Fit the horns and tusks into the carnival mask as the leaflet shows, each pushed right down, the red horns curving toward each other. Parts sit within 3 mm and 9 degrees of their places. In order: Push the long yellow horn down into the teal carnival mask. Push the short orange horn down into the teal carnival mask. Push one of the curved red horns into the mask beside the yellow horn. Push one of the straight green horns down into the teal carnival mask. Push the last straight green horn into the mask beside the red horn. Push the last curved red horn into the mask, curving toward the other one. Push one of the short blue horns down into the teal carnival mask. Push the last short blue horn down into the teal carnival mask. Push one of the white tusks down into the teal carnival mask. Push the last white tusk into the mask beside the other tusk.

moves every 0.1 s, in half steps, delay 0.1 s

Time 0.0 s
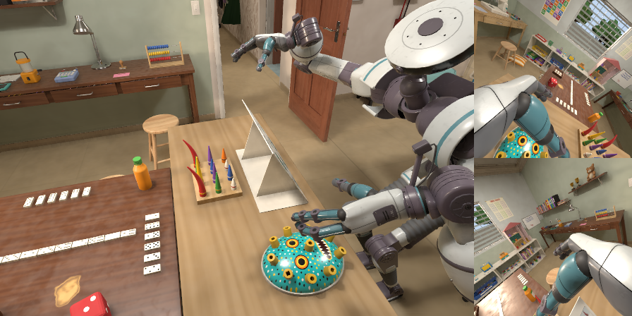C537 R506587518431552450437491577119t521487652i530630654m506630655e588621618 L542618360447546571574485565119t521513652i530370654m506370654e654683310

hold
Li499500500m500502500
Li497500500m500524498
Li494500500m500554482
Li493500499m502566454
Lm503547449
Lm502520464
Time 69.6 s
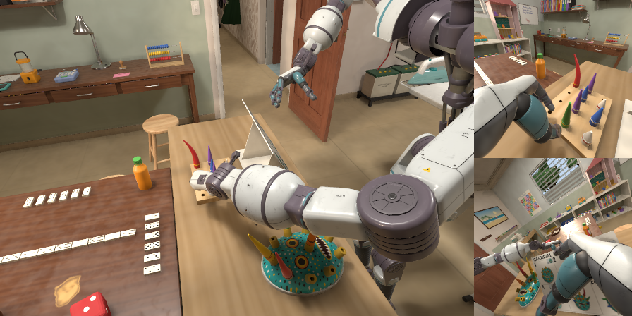C537 R551619496517542411402500481119t521486652i530630654m506630654e633530611 L470677439518585550594500466021t521471653i523414655m509446592e565598329

L519536545t500499500i500502500
L513536533t500496500i500506500
L507534516t500496500
L500522502t500496500i500505500
L498506500t500496500
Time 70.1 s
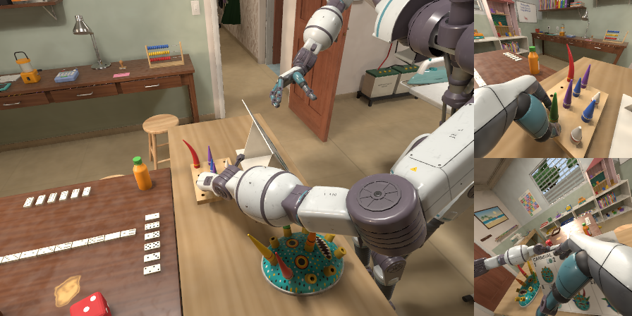C537 R551619497517542411402500481119t521486652i530630654m506630654e633530611 L472686445518585550594500466014t521467653i523419655m509446592e563602334

Li500501500
Li501505499
Lt500501500i500502500
Lt500497500i501504500
Lt500496499i500503499
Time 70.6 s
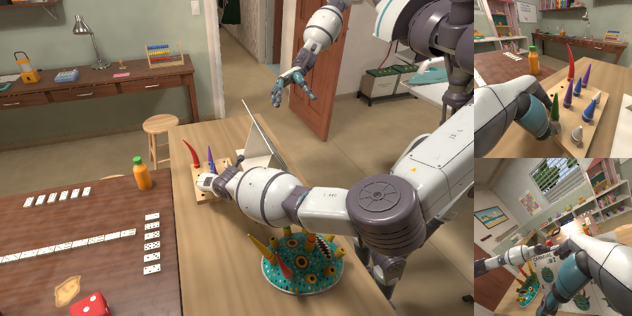C537 R551619497517542411402500481119t521486652i530630654m506630654e633530611 L472686445518585550594500466010t521465653i523422655m509446592e563602334

Lt500491498i501508497m500500497
Lt501487497i502513496m500501496
L500498500
L500486500t502487497m500500496
L500468500i502513496m500500496
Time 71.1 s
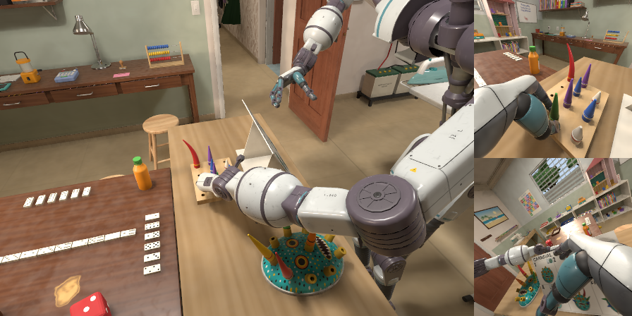C537 R551619496517542411402500481119t521486652i530630654m506630654e633530611 L472685445518585550594500466007t521463653i524424655m509447588e563601333

L500450500m500500496e493466484
L503444496500498500500m500500496
L510446484502494498500
L521456468503486495500m500500496
L536458446506478493500
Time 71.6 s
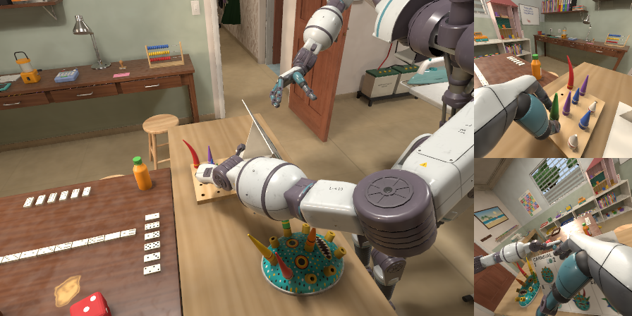C537 R551619497517542411402500481119t521486652i530630654m506630654e633530611 L475671441516584552596499473007t521463653i524424655m509446581e565594326

L547454430510470492500
L554452417512466492500m500499498
L556450418512466490500
L556450418510466490500e590510419
L556450420510464490500e591506425
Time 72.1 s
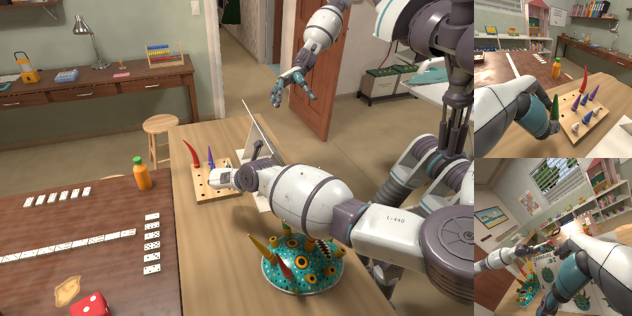C537 R551618496517542411402500481119t521486652i530630654m506630654e633530611 L489658421503578563600494502008t521463653i524424655m509445579e585596304

L556452420510464490500e592502429
L556456418512464490500e591498435
L556460418512466490500e592494440
L558466416510466490500e593490444
L560472417510464490500e593484448
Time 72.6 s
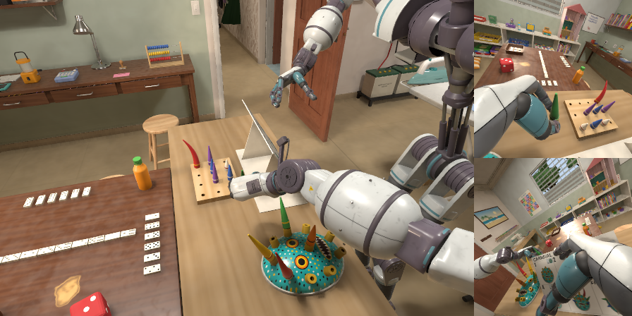C537 R551619496517542411402500481119t521486652i530630654m506630654e633530611 L501648403489572569595486530008t521463653i524424655m509445579e610595288

L561478415510464490500e594480452
L561486415510464490500e593476454
L561494413510466490500e594470458
L563504411512466490500e594466462
L564508409512464492500e595462467
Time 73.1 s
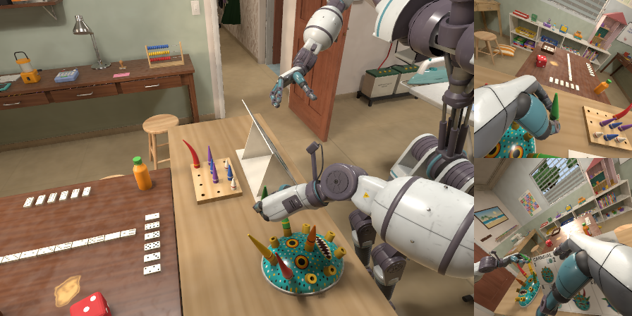C537 R551619496517542411402500481119t521486652i530630654m506630654e633530611 L517644381472566570579475556008t521463653i524424655m509445579e634588278

L566518410510464490500e592460472
L564520409510466492500e586454477
L563530411510466490500e580450480
L563536413510466492500
L559534412508468491500
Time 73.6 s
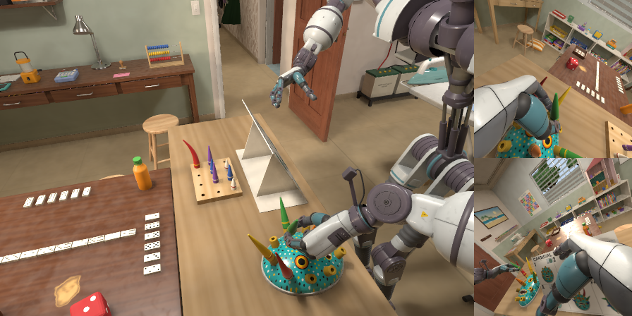C537 R551618496517542411402500481119t521486652i530630654m506630654e633530611 L533650359455562564557464574008t521463653i524424655m509445579e656577272

L561538413508468491500
L559536414510468492500
L557534422510470492500t503487496i502512496m500499500
L543534440506476493500
L529534461503482495500
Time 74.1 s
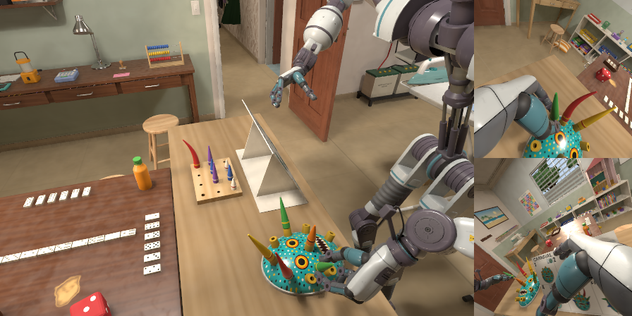C537 R551619496517542411402500481119t521486652i530630654m506630654e633530611 L547658338443560556534455583008t522462653i524424654m509445579e669564271

L506540491503488496500
L489544512
L483542525500498498500
L483534523
L491520514
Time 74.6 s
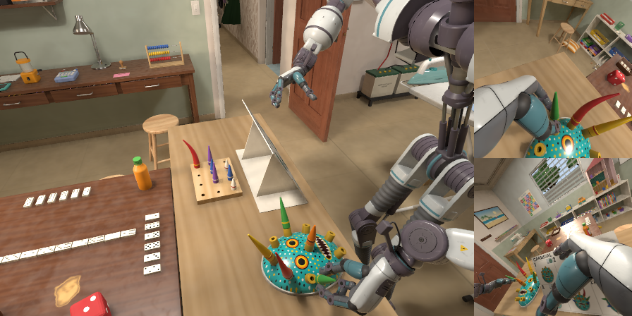C537 R551619496517542411402500481119t521486652i530630654m506630654e633530611 L545669340441560554529453584008t522462653i524424654m509444579e665573272

hold
hold
hold
L497504504
L494508509498500498500
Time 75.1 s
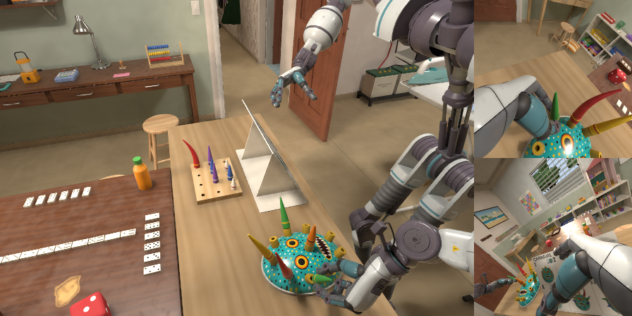C537 R551619496517542411402500481119t521486652i530630654m506630654e633530611 L545669341441560554528453584008t522462653i524424654m509444579e664575272

L494510509
L496510507
L499512506
L501510506
L501506504
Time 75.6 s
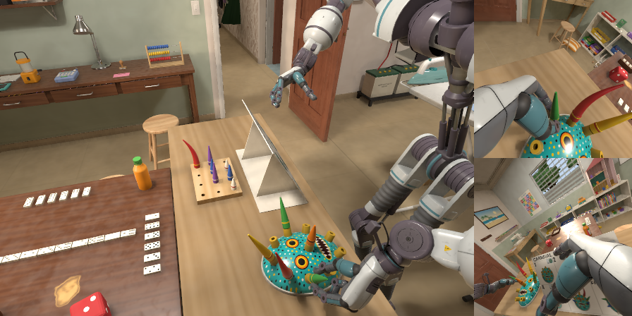C537 R551619496517542411402500481119t521486652i530630654m506630654e633530611 L544672343442561553528453584008t522462653i524424654m509444579e662578272

hold
hold
hold
L499506504e492502500
L498512508
L498516510
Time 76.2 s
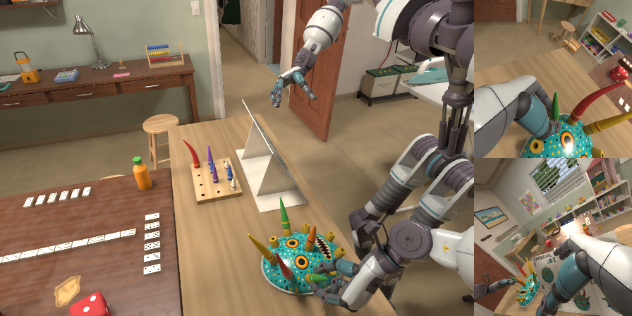C537 R551619496517542411402500481119t521486652i530630654m506630654e633530611 L544673343442561553528454584008t522462653i524424654m509444579e661579273

L498516508t501490498i501509498
L499510506t500497499i500503499
Lt500501500i500499500
hold
Lt500501500i500499500
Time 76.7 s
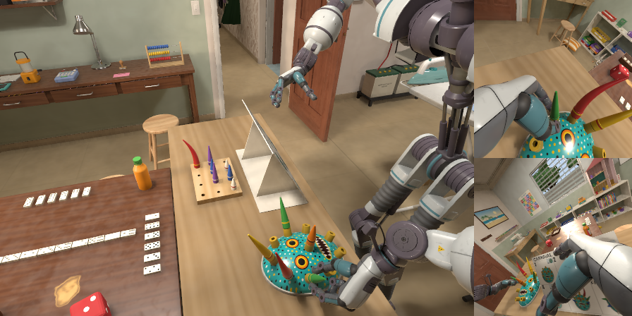C537 R551619496517542411402500481119t521486652i530630654m506630654e633530611 L544676345442561553528453584010t522464653i524422655m509444579e660581273

Lt500501500
Lt500503500i500497500
Lt500507500i499492500m500501504
Lt500506500m500500507
Lt499503500m500500507
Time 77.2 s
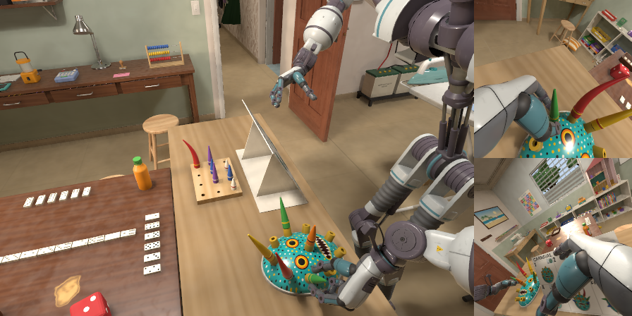C537 R551619496517542411402500481119t521486652i530630654m506630654e633530611 L544676345442561553528453584018t522469653i523417655m509445581e660581273

L500498498m499500508
L506488491m499501506
L512472480m500500503
L522450464m500500503
L529434451
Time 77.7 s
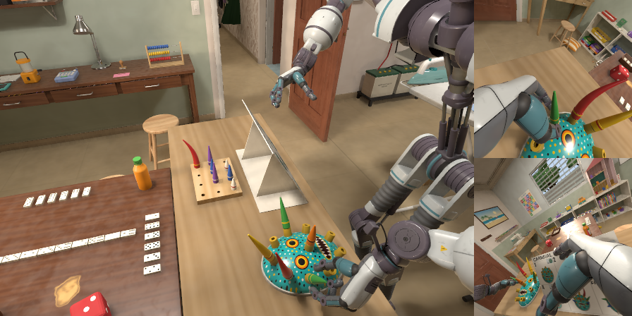C537 R551619496517542411402500481119t521486652i530630654m506630654e633530611 L545672342441561553528454584021t521470653i523413655m509445590e664575272

L535422442
L535418440502502500500
L529420447
L520428461500506500500
L503444484500508502500
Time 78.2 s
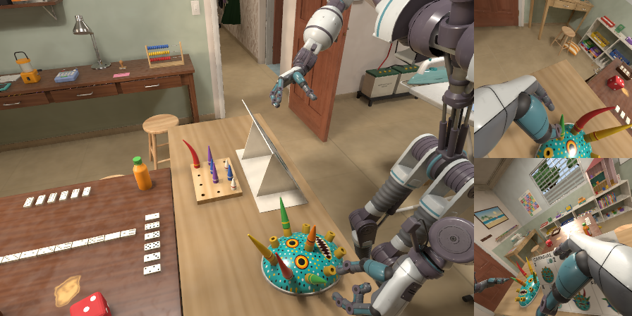C537 R551619496517542411402500481119t521486652i530630654m506630654e633530611 L554652329442561554528453584020t521470653i523413655m508446592e678549271

L485458511499512504500
L465474542499516506500
L448482565496522507500
L437490579496524507500
L433492586496524507500
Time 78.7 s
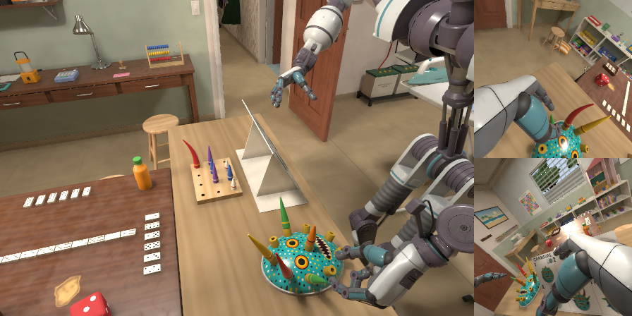C537 R551619496517542411402500481119t521486652i530630654m506630654e633530611 L547644337447560560542457580020t521470653i523413655m508446592e673556271

L430492590498524510500
L432490592498526510500e429584506
L430490590496526509500
L430490590496524509500
L432496590498524510500
